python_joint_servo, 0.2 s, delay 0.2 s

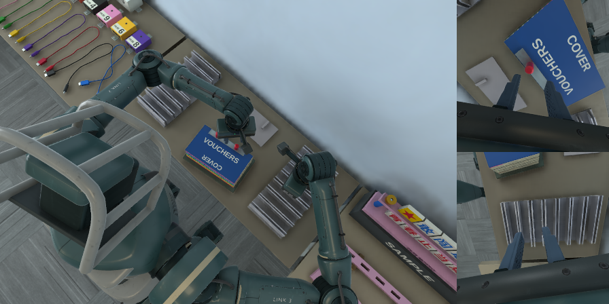R joints 78 56 -63 113 94 -104 137, 413 -235 958, -1 9 -100, 99 16 0, 31. L joints 80 12 -78 96 81 -101 132, 415 -14 901, 1 0 -100, -76 65 0, 40. Torso joints 327. Base. Camera 119 -219 1807, 26 20 -95, 69 -72 4
right.servo_j([1.355, 0.978, -1.095, 1.966, 1.638, -1.818, 2.392])
right.gripper.move(0.031)
left.servo_j([1.404, 0.214, -1.361, 1.678, 1.420, -1.759, 2.302])
left.gripper.move(0.040)
torso.move(0.327)
base.move(0.000, 0.000, 0.000)

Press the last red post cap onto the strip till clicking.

right.servo_j([1.360, 0.977, -1.093, 1.965, 1.642, -1.823, 2.393])
left.servo_j([1.474, 0.484, -1.378, 1.853, 1.525, -1.736, 2.227])
torso.move(0.325)
